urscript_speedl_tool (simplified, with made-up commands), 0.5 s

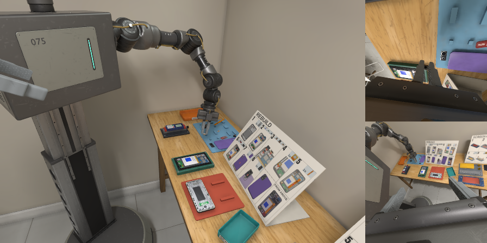R -274 129 354, 60 57 56, 67 3 -74, 110. L 134 627 959, -15 95 -29, 99 16 1, 12. Base. Camera 719, 1 51 86, 100 -2 0

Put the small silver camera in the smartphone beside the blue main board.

right: speedl(in_tool([0.000, 0.000, 0.000, 0.00, 0.00, 0.00]), a=5)
right: rq_move(0)
left: speedl(in_tool([-0.047, -0.014, 0.006, 0.16, 0.08, -0.71]), a=5)
left: rq_move(235)
set_base([0.000, 0.000, 0.000])
